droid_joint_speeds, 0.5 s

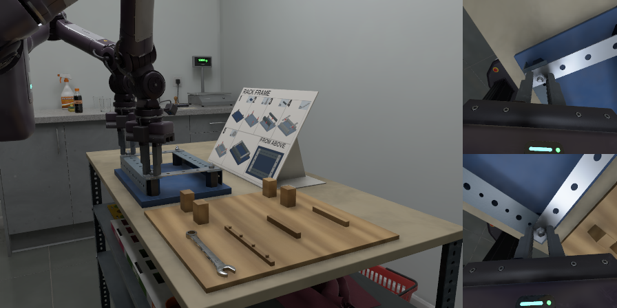R joints 126 4 -128 113 -46 21 -23, 384 -1 81, 0 0 -100, 63 -78 0, 21. L joints -47 122 37 125 -66 9 29, 386 277 81, 0 0 -100, 87 -50 0, 21. Torso joints 722. Base. Camera 149 -899 309, 44 87 -20, 89 -45 -1

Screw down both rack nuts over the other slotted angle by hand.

[0.19, -0.16, -0.18, 0.02, 0.30, 0.09, -2.05, 0.81, -0.04, -0.02, 0.05, -0.01, -0.03, 0.00, 2.17, 0.81, -0.002, 0.000, 0.000, 0.000]
